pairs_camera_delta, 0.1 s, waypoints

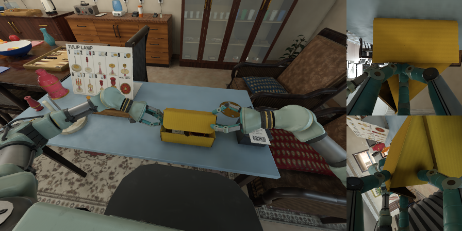R 171 24 514, -86 5 51, 4 100 -4, 54, tips 0 -36 146, 30 17 146, -31 16 146. L -51 22 589, 87 39 31, -17 -36 92, 0, tips 0 1 144, 3 -8 147, -7 -5 147. Base. Head 9 47. Camera 544, 0 -67 -74

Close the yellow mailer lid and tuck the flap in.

R: position x=+0 y=+0 z=+6 rotation rx=+2.2 ry=+1.5 rz=-1.0 grip=+1 thumb thumb_x=+0 thumb_y=-1 thumb_z=+0 index index_x=+1 index_y=+0 index_z=+0 middle middle_x=+0 middle_y=+1 middle_z=+0 | L: position x=+2 y=+14 z=+12 rotation rx=-0.1 ry=+0.1 rz=+0.1 grip=+36 thumb thumb_x=+0 thumb_y=-20 thumb_z=-15 index index_x=-28 index_y=+22 index_z=-27 middle middle_x=+29 middle_y=+17 middle_z=-26 | base forward=+0 left=+0 turn_left=+0.0 | head pan=-0.7 tilt=-0.2
